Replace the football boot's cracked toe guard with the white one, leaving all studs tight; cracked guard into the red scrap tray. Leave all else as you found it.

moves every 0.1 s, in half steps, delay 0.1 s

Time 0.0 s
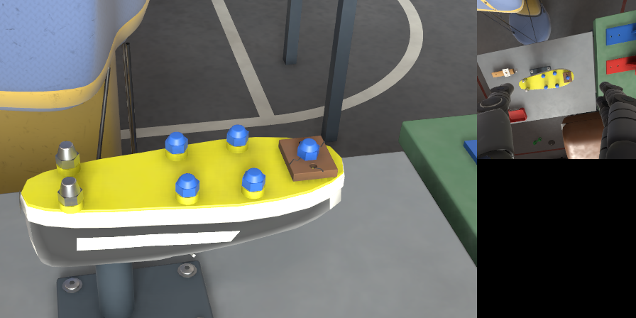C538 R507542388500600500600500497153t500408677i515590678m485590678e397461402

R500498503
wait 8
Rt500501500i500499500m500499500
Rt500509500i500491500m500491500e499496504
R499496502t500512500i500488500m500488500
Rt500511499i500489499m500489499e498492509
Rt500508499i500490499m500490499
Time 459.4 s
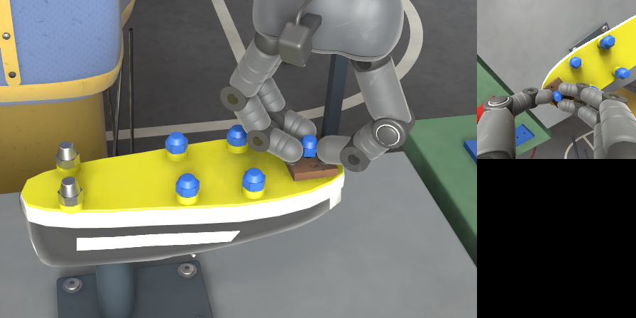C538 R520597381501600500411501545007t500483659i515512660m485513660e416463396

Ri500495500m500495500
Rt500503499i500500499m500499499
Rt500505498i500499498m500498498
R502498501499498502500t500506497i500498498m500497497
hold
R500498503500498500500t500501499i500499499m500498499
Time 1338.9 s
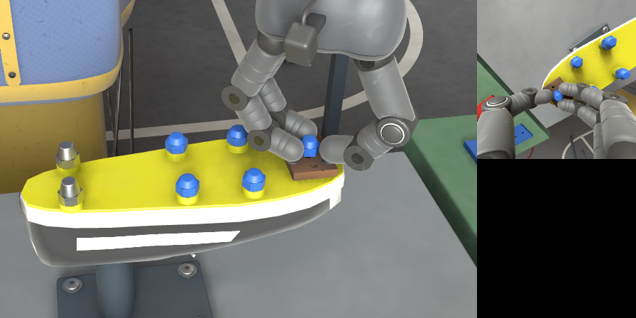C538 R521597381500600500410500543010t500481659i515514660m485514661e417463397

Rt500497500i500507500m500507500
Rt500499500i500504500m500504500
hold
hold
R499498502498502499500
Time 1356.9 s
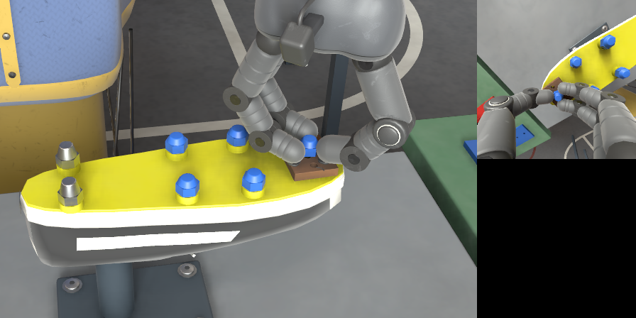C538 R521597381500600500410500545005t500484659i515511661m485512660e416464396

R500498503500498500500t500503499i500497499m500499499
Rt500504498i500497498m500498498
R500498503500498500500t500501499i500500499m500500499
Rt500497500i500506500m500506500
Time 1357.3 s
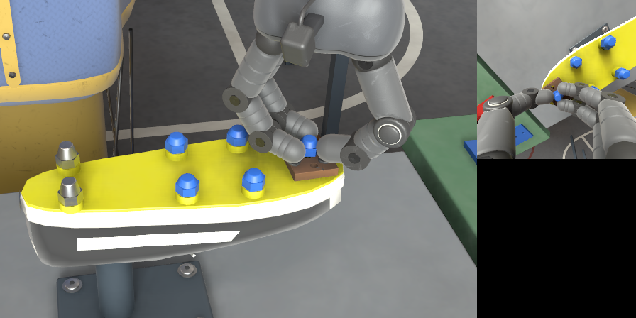C538 R521597381500600500410500543005t500484658i515511660m485511660e416464396

Rt500494500i500509500m500509500
R499498502i500509500m500509500
Rm500505500
Ri500502500
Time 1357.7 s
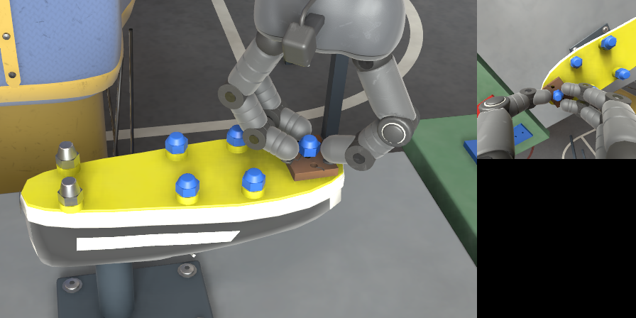C538 R520597381500600500410500543018t500479658i515519660m485520660e416464396

hold
Rt500500501
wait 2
R500498503500502500500
R502498501500504500500t500504500i500496500m500496500
Rt500505500i500495500m500495500
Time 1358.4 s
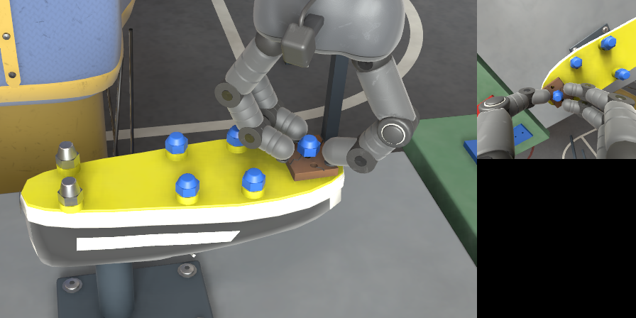C538 R520597381500600500410500543020t500478659i515521660m485521660e416464396

R500498503498502499500t500505500i500495500
Rt500504500i500495500m500495500
Rt500503500i500495500m500495500
Rt500498500i500495500m500495500
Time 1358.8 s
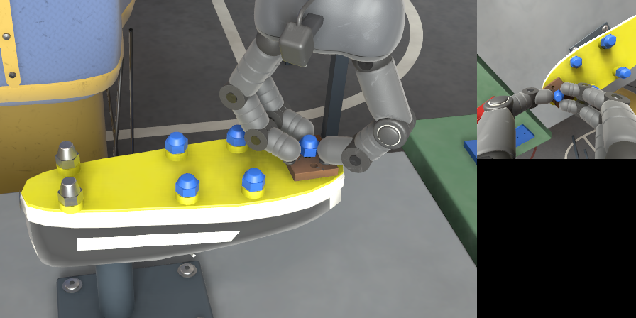C538 R521597381501600500411501545008t500484659i515514660m485515660e416464396

Ri500495500m500495500
Ri500501500m500495500
R502498501500498500500t500501500i500499500m500499500
R502498501t500503499i500498499m500499499
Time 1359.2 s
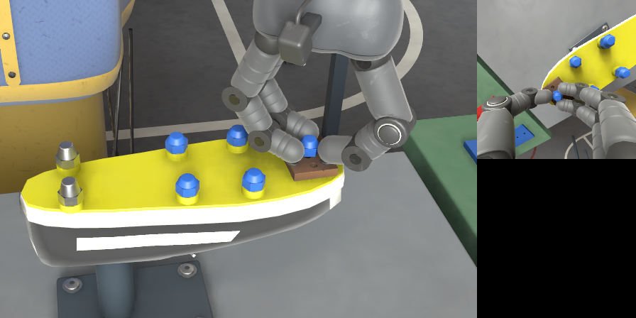C538 R520597381501600500411501545007t500482659i515512661m485510661e416464396

R502498501499498502500t500505498i500496498m500498498
R500498500499498502500t500505497m500497497
R500498503500498500500t500502498i500499498m500500498
Rt500497500i500505500m500505500
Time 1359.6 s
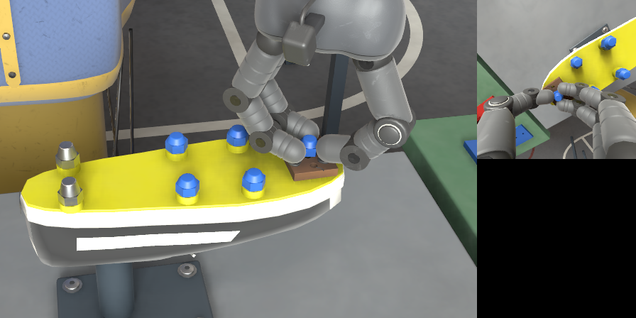C538 R521597381500600499410500543004t500485658i515511660m485511660e417464396

R499496502t500493500i500509500m500509500
Rt500493501i500509501m500509501
Ri500506500
Rt500499500
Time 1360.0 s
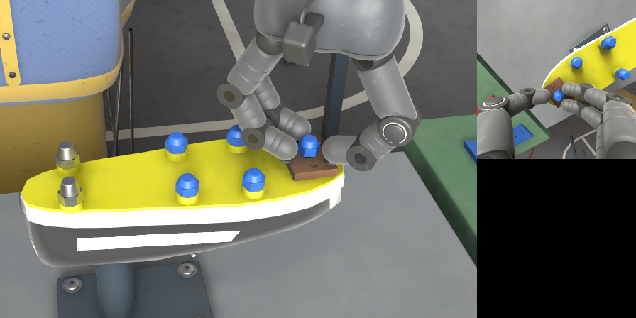C538 R521597381500600500410500543019t500478658i515519660m485519660e416464396

Rm500501500
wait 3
R500498503500502500500
R500498503500504500500t500504500i500496500m500496500
Rt500505500i500495500m500495500
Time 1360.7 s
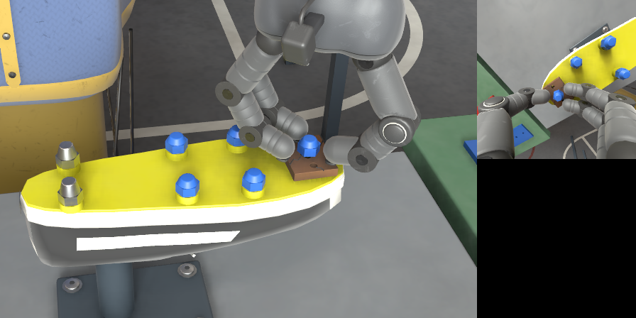C538 R521597381500600500410500544019t500479658i515520660m485520660e416464396

Rm500495500
Rt500503501i500495500m500495500
R499498502t500503501i500495500m500495500
Rt500503500i500495500m500495500
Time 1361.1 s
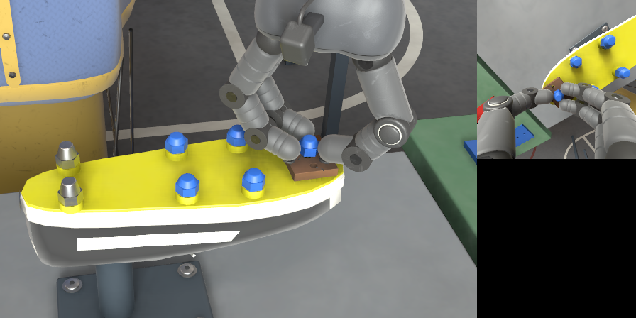C538 R521597381500600500410500544008t500484659i515514660m485514660e416464396

Rt500499500i500495500m500495500
Ri500495500m500494500
Rt500500499i500500499m500499499
R502498501500498500500t500503498i500500499m500499498
Rt500505497i500499498m500498497
R502498501500498500500t500504498m500497498
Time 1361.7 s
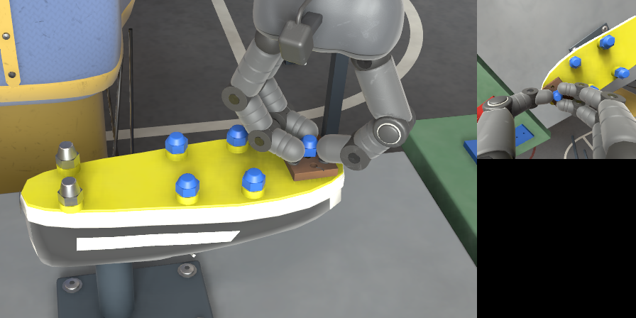C538 R520597381500600500410500544006t500484658i515511660m485511661e416464396

R499498502500498500500t500500501i500499500m500499500
Rt500497501i500501501m500500501
Rt500496501i500502501m500502501
Rt500495500i500504500m500503500
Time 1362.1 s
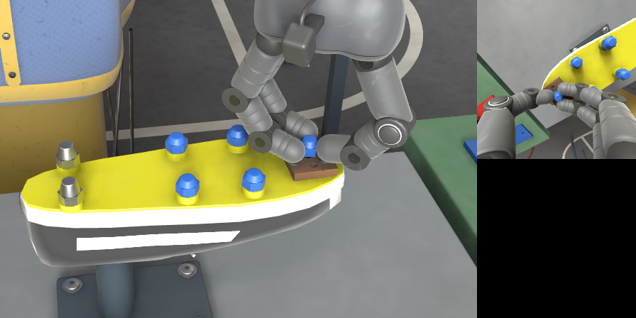C538 R521597381500600500410500543006t500483659i515512660m485512661e416464396

Rt500495500i500505500m500505500
Rt500496500i500508500m500510500
Rt500498500i500506500m500509499
R500498503m500508499
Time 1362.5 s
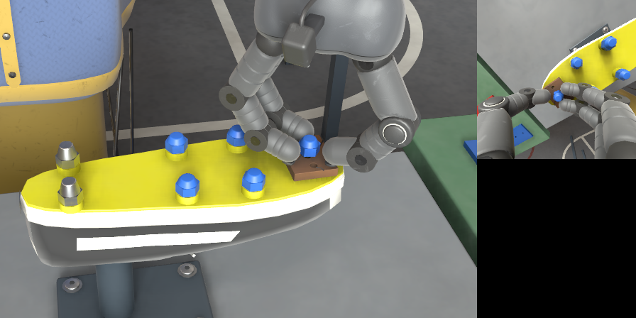C538 R521597380500600500410500543018t500478659i515518660m485519661e416464396

Rm500501500
Rm500498500
hold
R500498503500502500500t500501500
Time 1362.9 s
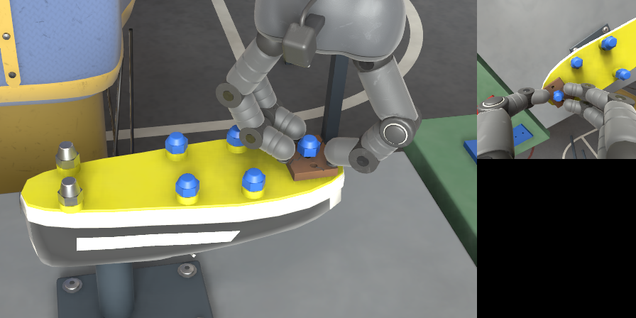C538 R521597381500600500410500543022t500477659i515521660m485522660e417464396

R500498503500504500500t500504500i500496500m500496500
Rt500505500i500495500m500495500
R499496502500502500500i500495500m500495500
Rt500503500i500495500m500495500
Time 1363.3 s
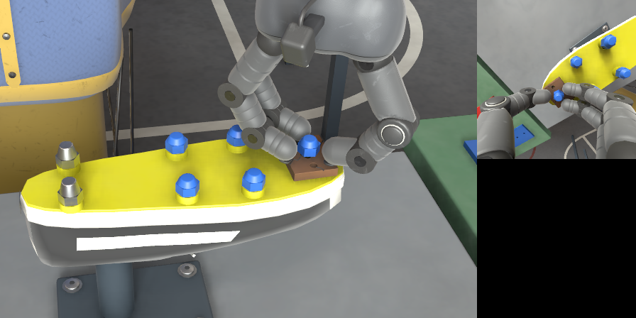C538 R521597381500600500410500544015t500481659i515518660m485518660e417464396

Rt500503500i500495500m500495500
R500498503t500503500i500495500m500495500
Rt500504500i500495500m500495500
Rt500499500i500499500m500495500
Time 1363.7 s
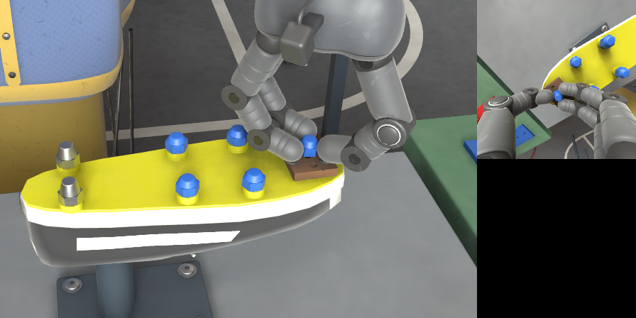C538 R521597381500600500411500545006t500484659i515512661m485512660e416464396

R500498503500498500500t500500499i500499499m500498499
Rt500502498i500498498
R500500503500498500500t500505498i500496498m500498498
R500498503500496500500t500504498
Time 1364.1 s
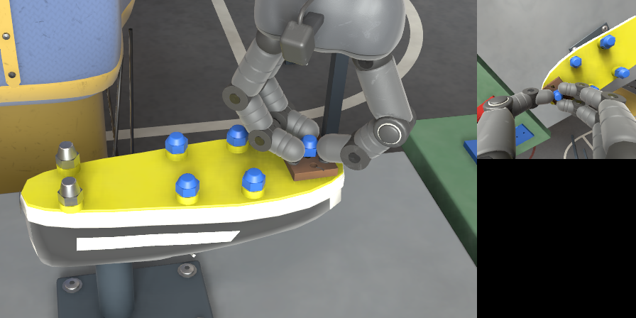C538 R521597381500600500410500544005t500484659i515512660m485511660e416464396

Rt500501500i500499500m500499500
Rt500498500i500501500m500501500
Rt500496500i500503500m500502500
Rt500495500i500504500m500504500
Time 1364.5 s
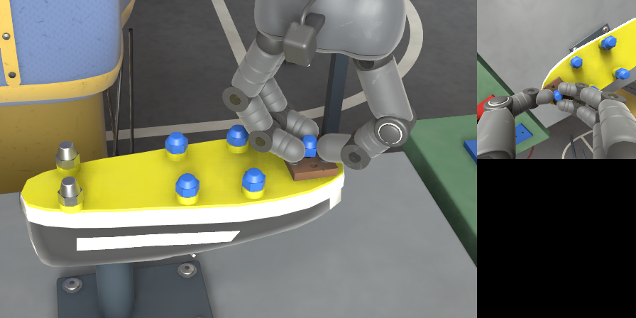C538 R521597381500600500409500543006t500484659i515512661m485512660e416464396

Rt500495500i500505500m500505500
Rt500496500i500509500m500509500
Rt500498500i500506500m500506500
hold
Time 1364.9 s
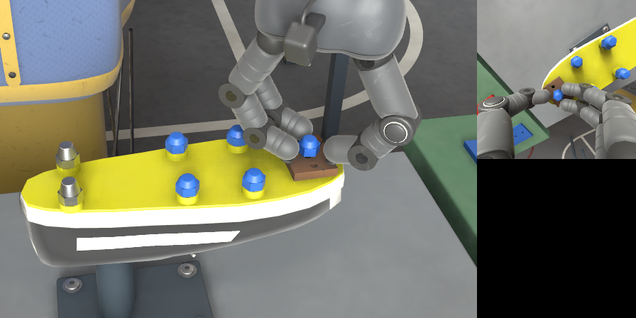C538 R521597381500600500409500543020t500478658i515520660m485520660e416464396

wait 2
R500500500500502500500
R498500499500506500500t500506500i500495500m500495500
Ri500494500e503500502
Rt500506500m500495500
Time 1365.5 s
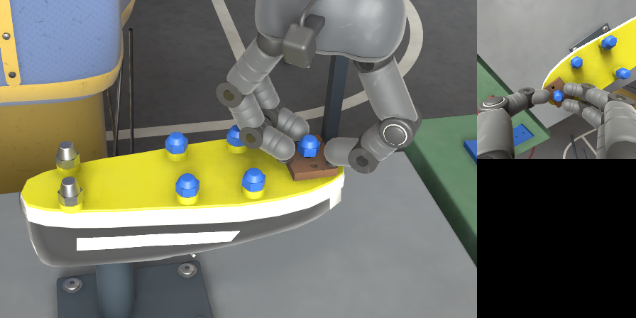C538 R521597380500600500411500545016t500480659i515519660m485518660e416464396

Rt500504500i500495500m500495500
Ri500494500m500495500
Rt500498500m500495500
Ri500494500m500494500
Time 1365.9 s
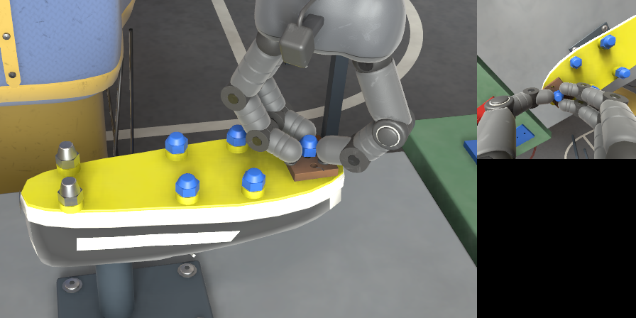C538 R521597380500600500411500545007t500485659i515513661m485514661e417464396

Ri500500499m500494499
Rt500502499i500499498m500498498
R502500501498498499500t500504498i500498498m500498497
R502498501497496500500t500506497i500496498m500497497
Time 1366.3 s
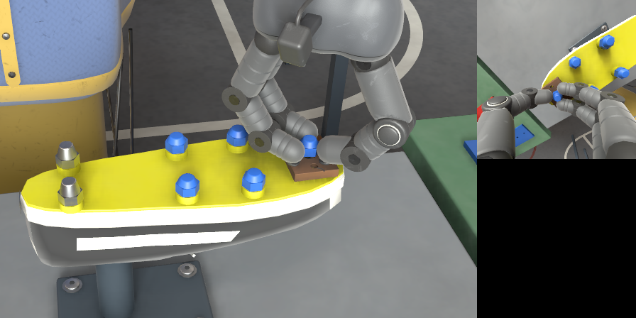C538 R520597381500600500411500545006t500483659i515511660m485511661e416463396

R502498501499496502500t500503499i500497499
Rt500501500i500499500m500499500
Rt500498501i500502501m500501501
Rt500496500i500503500m500502500
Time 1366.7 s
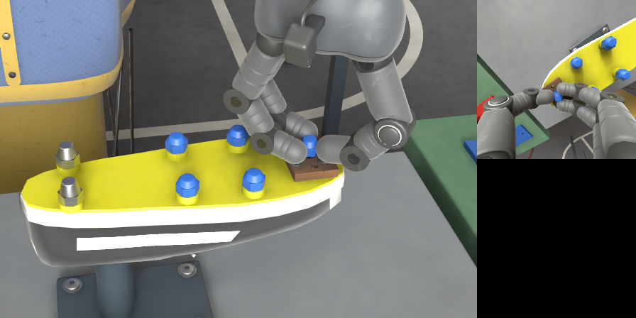C538 R521597381500600500410500543004t500484658i515510660m485512660e417463397

Rt500495500i500504500m500503500
R499498502t500495500i500505500m500504500
Rt500496500i500509500m500509500
Rt500498500m500509500
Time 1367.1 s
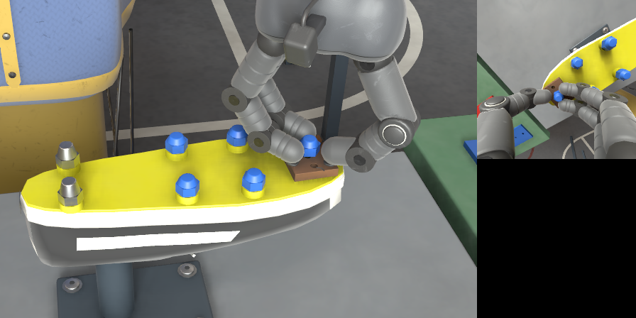C538 R521597380500600500410500543012t500480658i515514660m485515660e417463397

Ri500504500
Rm500501500
Rm500498500
hold
R500498503
R500498503500502500500t500504500i500496500m500496500
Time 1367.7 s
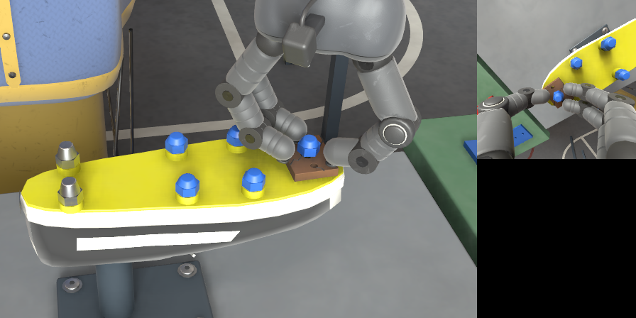C538 R520597380500600500410500543021t500477658i515520660m485521660e417463397

R500498503500504500500t500505500i500495500m500495500
Ri500495500m500495500
Rt500503500i500495500m500495500
Rt500503500i500495500m500495500
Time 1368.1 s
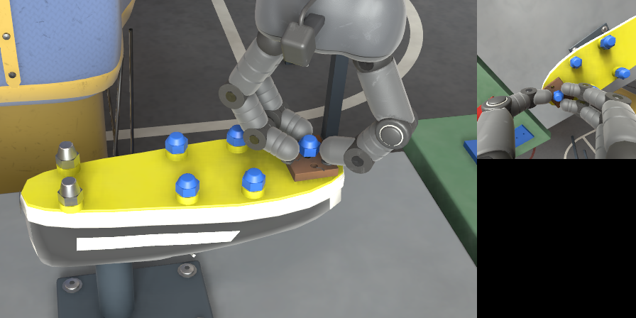C538 R521597381500600500410500544011t500482658i515516660m485516660e417463397

Rt500503500i500495500m500495500
Rt500504500i500495500m500494500
Rt500499500i500500499m500494499
Rt500500499i500499499m500499499
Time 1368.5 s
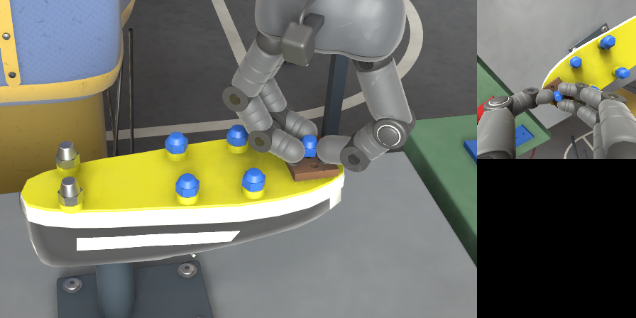C538 R521597381500600500410500544005t500484659i515511660m485512661e417463397

R500498503500498500500t500502498i500498499m500498498
Rt500505497i500496498m500497497
R499498502500498500500t500503499i500498499m500498499
Rt500501500i500500499m500499500
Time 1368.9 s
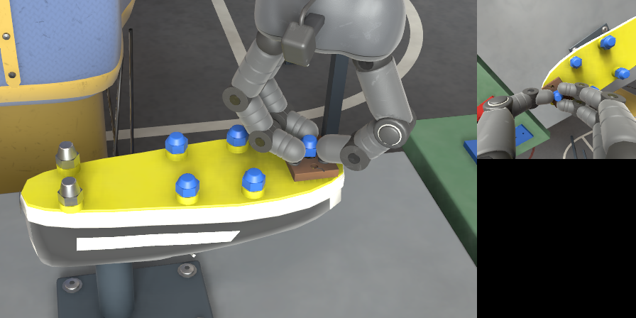C538 R521597381500600500410500544004t500484658i515511660m485511660e417463397

R499498502500498500500t500498500i500502500m500501500
Rt500497500i500503500m500503500
Rt500496500i500504500m500504500
Rt500495500i500505500m500505500
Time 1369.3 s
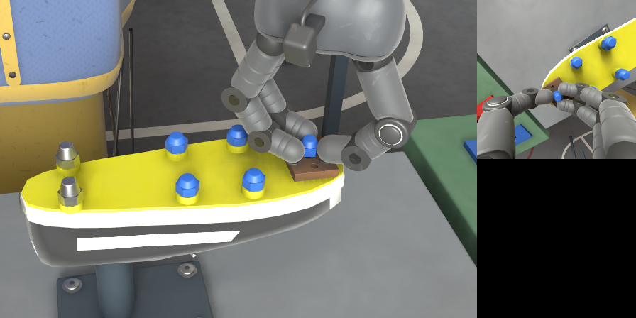C538 R520597381500600500409500542008t500482658i515513660m485513660e417463397

Ri500507500m500509500
Rm500509500
R500498503m500504500
hold
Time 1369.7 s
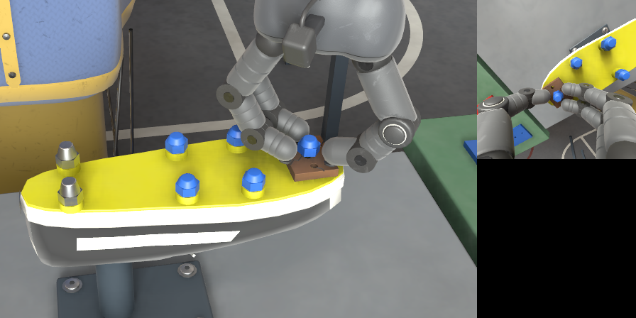C538 R520597381500600500409500542019t500478658i515519660m485520660e417463397

hold
R500496503498504499500m500499500
R502496501498506499500t500505500i500496500m500496500
R500496503500504500500t500506500m500495500
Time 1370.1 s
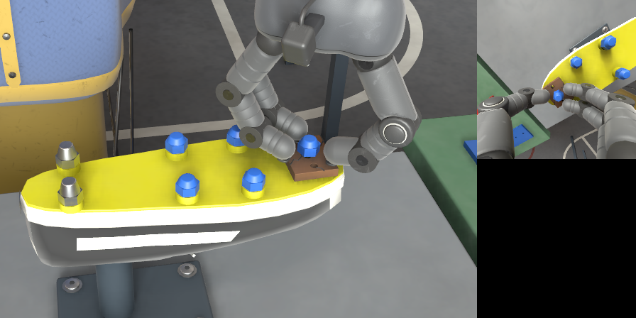C538 R521597381500600499410500544020t500478658i515520660m485521660e417463397

R500498503i500496500m500495500
Rt500503500i500495500m500495500
Rt500502501m500495500
Rt500503500i500495500m500495500
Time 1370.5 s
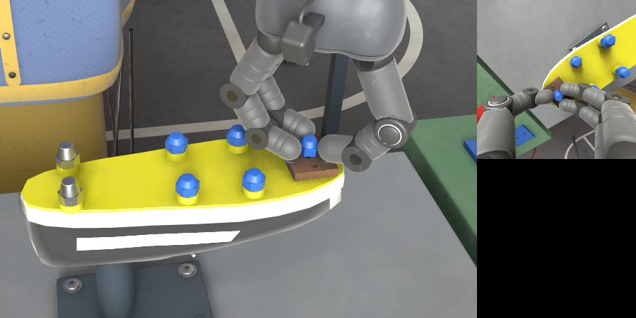C538 R521597381500600500411500545009t500484658i515515660m485515660e417463397

Rt500504500i500495500m500495500
Rt500498500i500501500m500495500
Rt500500499i500500499m500499499
R499498502500498500500t500502498i500498498m500498498
R500498503500496500500t500505498i500496499m500498498
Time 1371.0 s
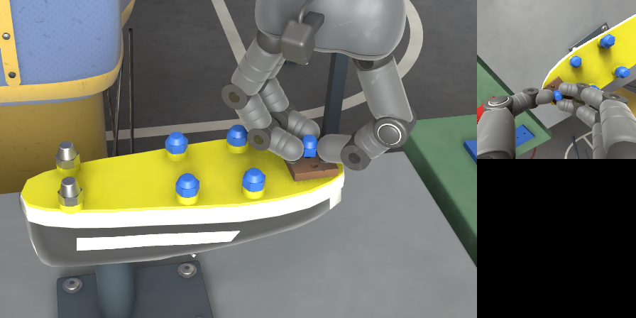C538 R521597381500600500411500545006t500484659i515513660m485511661e417463397

R500498503500496500500t500503499i500498499m500498499
Rt500501500i500499500m500499500
Rt500498500i500502500m500501500
Rt500496500i500503500m500503500
Rt500495500i500504500m500504500
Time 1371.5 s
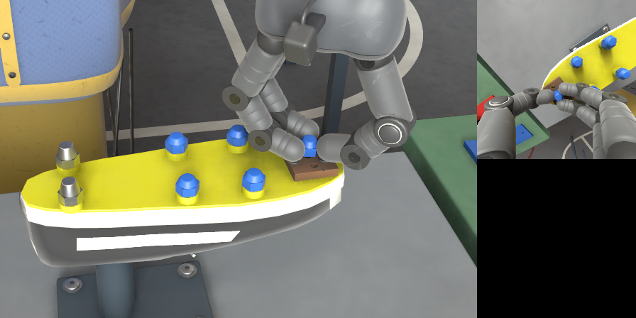C538 R521597381500600500410500543005t500485659i515513660m485511661e417463397

Rt500495500i500505500m500505500
Rt500496500i500506500m500508500
Rm500506500
hold
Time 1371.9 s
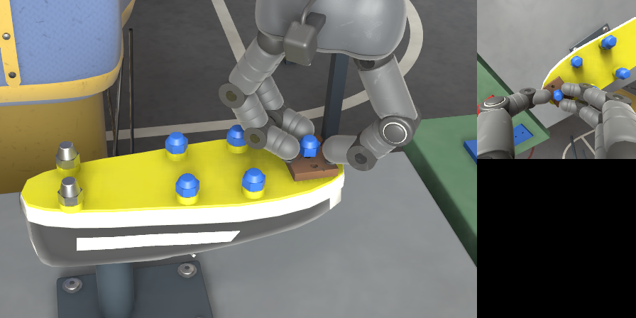C538 R521597381500600500410500543018t500478658i515519660m485518660e417463397

Ri500501500
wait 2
R500498500500502500500
R498498499500504500500t500505500i500496500m500495499
Ri500495500
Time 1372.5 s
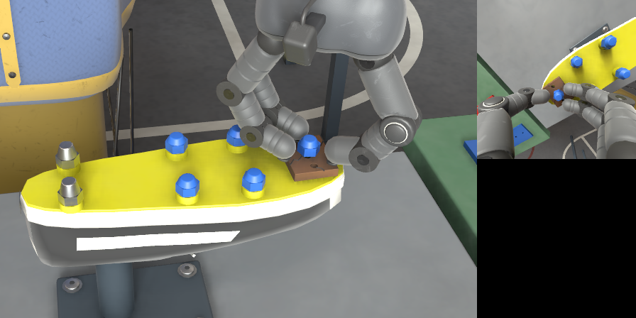C538 R521597381500600500410500544021t500478658i515521660m485521661e417463397

Rt500505500m500495500
Rt500503500i500495500m500495500
Rt500503500i500495500m500495500
Rt500503500i500495500m500495500
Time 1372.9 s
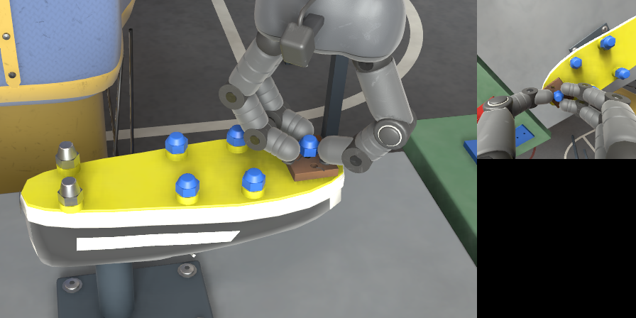C538 R521597380500600500410500544009t500483659i515515660m485515660e417463397

Rt500501500i500495500m500495500
Rt500498500i500495500m500494500
Ri500501500m500494499
R500498503500498500500t500502499i500500499m500498498
Rt500505498i500498498m500497497
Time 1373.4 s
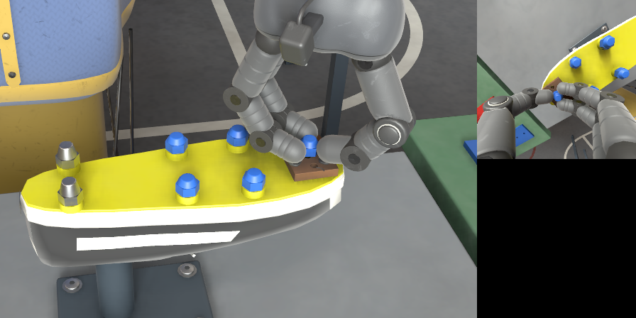C538 R520597381500600500410500544006t500483659i515511660m485511662e417463397

R502500501500496500500t500506497i500497498
Rt500502498i500500499m500500498
Rt500496500i500506500m500505499
Rt500493501i500509501m500508500
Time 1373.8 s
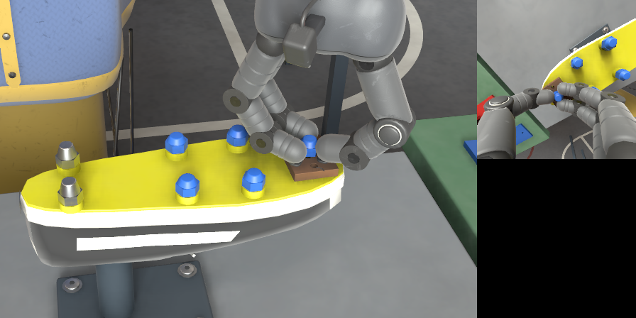C538 R521597381500600500409500542005t500485658i515511659m485512660e417463397

Rt500493501i500509501m500508500
hold
Rt500499500
hold
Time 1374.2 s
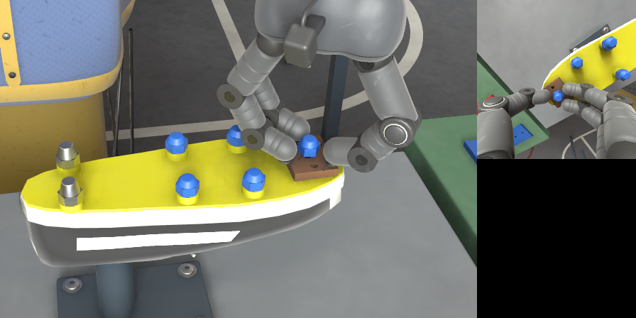C538 R521597381500600500409500542021t500478659i515521660m485521660e417463397

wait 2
R499496502500504500500
R499496502500506500500t500505500i500495500m500496500
Rt500506500m500495500
Ri500495500
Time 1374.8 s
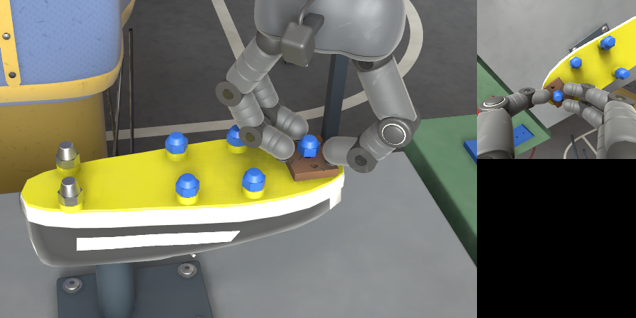C538 R521597380500600500410500545019t500479659i515520660m485520660e416463396

Rt500504500i500495500m500495500
Ri500495500m500495500
Rt500498500i500495500m500495500
Ri500494500m500495500
